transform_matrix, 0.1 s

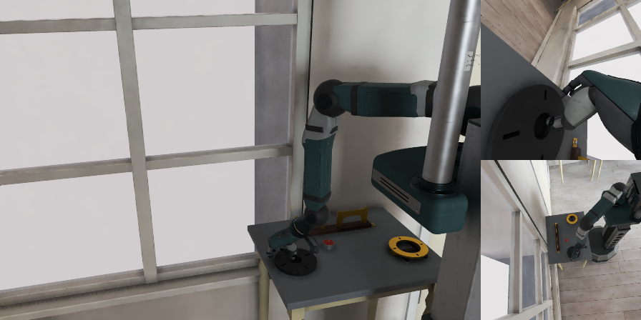R 439 303 20, 34 -19 -92, 37 93 -6, 33, tips 14 13 124, 15 77 126, 6 45 65. Camera -710 718 863, 90 -22 -38, -24 -97 -1
matrix: -0.866 0.369 0.336 0.439 0.321 0.928 -0.191 0.303 -0.383 -0.058 -0.922 0.020; gripper: 0.033; thumb: 0.014 0.013 0.124; index: 0.015 0.077 0.126; middle: 0.006 0.045 0.065

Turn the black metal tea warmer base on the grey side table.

matrix: -0.867 0.367 0.337 0.438 0.320 0.929 -0.188 0.303 -0.382 -0.055 -0.922 0.029; gripper: 0.043; thumb: 0.015 0.004 0.124; index: 0.015 0.088 0.126; middle: 0.006 0.044 0.069
